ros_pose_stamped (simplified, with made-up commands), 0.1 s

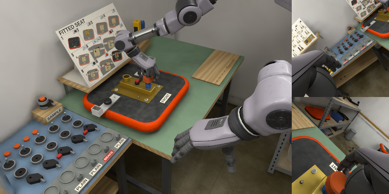R 443 -401 147, 0 0 -100, -84 54 0, 60, tips 15 9 124, 24 84 126, 5 84 126, -11 40 66, -27 38 59. L 475 325 405, 6 7 -100, -74 67 0, 96, tips 15 12 123, 26 -105 124, 5 -106 125, -16 -106 122, -40 -102 103. Base. Camera 677 680 893, -16 -77 -62, -97 22 -3
right_pose: {position: {x: 0.4434, y: -0.4005, z: 0.1471}, orientation: {x: -0.480, y: 0.877, z: 0.000, w: 0.000}}
right_gripper: {position: 0.0598}
right_thumb: {thumb_x: 0.0152, thumb_y: 0.0093, thumb_z: 0.1243}
right_index: {index_x: 0.0238, index_y: 0.0839, index_z: 0.1256}
right_middle: {middle_x: 0.0050, middle_y: 0.0844, middle_z: 0.1255}
right_ring: {ring_x: -0.0113, ring_y: 0.0400, ring_z: 0.0662}
right_little: {little_x: -0.0271, little_y: 0.0377, little_z: 0.0591}
left_pose: {position: {x: 0.4747, y: 0.3246, z: 0.4045}, orientation: {x: -0.407, y: 0.913, z: 0.018, w: 0.040}}
left_gripper: {position: 0.0960}
left_thumb: {thumb_x: 0.0151, thumb_y: 0.0120, thumb_z: 0.1231}
left_index: {index_x: 0.0259, index_y: -0.1055, index_z: 0.1244}
left_middle: {middle_x: 0.0050, middle_y: -0.1062, middle_z: 0.1253}
left_ring: {ring_x: -0.0161, ring_y: -0.1063, ring_z: 0.1217}
left_little: {little_x: -0.0397, little_y: -0.1021, little_z: 0.1032}
base: {forward: 0.0000, left: 0.0000, turn_left: 0.000}

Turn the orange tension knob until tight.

right_pose: {position: {x: 0.4432, y: -0.4001, z: 0.1472}, orientation: {x: -0.479, y: 0.878, z: -0.001, w: -0.001}}
right_gripper: {position: 0.0540}
right_thumb: {thumb_x: 0.0152, thumb_y: 0.0133, thumb_z: 0.1243}
right_index: {index_x: 0.0238, index_y: 0.0809, index_z: 0.1257}
right_middle: {middle_x: 0.0050, middle_y: 0.0804, middle_z: 0.1255}
right_ring: {ring_x: -0.0115, ring_y: 0.0402, ring_z: 0.0654}
right_little: {little_x: -0.0271, little_y: 0.0377, little_z: 0.0592}
left_pose: {position: {x: 0.4748, y: 0.3246, z: 0.4046}, orientation: {x: -0.407, y: 0.913, z: 0.018, w: 0.040}}
left_thumb: {thumb_x: 0.0150, thumb_y: 0.0119, thumb_z: 0.1231}
left_index: {index_x: 0.0259, index_y: -0.1054, index_z: 0.1244}
left_little: {little_x: -0.0397, little_y: -0.1020, little_z: 0.1032}
base: {forward: 0.0003, left: 0.0000, turn_left: 0.000}
